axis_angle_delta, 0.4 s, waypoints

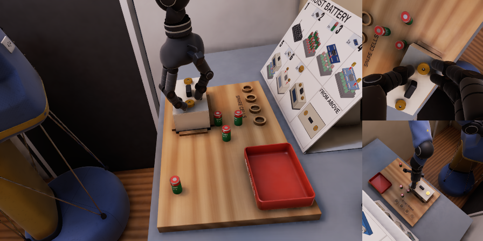R 536 -540 128, 1 0 -100, -100 6 -1, 30, tips 0 -27 177, 15 25 178, -15 26 178. Base. Camera 287 -1038 515, 30 71 -64, 86 -50 -15

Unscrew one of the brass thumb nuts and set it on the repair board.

position: -0.1 -0.2 0.0; rotation: 0.00 0.00 -1.00 45.3; gripper: 3.1; thumb: 0.0 0.0 0.0; index: 0.0 0.0 0.0; middle: 0.0 0.0 0.0
base: 0.0 0.0 0.0
